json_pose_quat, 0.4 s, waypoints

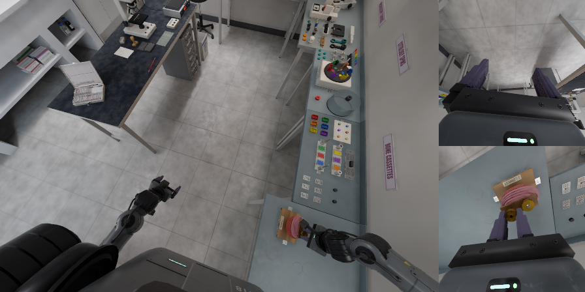R 219 -390 200, 0 0 -100, 98 -21 0, 22. L 230 292 183, 44 5 -90, 19 97 15, 94. Base. Camera 213 18 984, 34 11 -93, 32 -95 0
{"right": {"position": [0.219, -0.390, 0.200], "rotation": [0.001, -0.778, -0.629, -0.001], "gripper": 0.022}, "left": {"position": [0.230, 0.292, 0.183], "rotation": [0.221, 0.108, 0.968, 0.051], "gripper": 0.094}, "base": [0.000, 0.000, 0.000]}

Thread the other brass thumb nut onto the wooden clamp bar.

{"right": {"position": [0.219, -0.390, 0.197], "gripper": 0.000}, "left": {"position": [0.230, 0.291, 0.183]}}
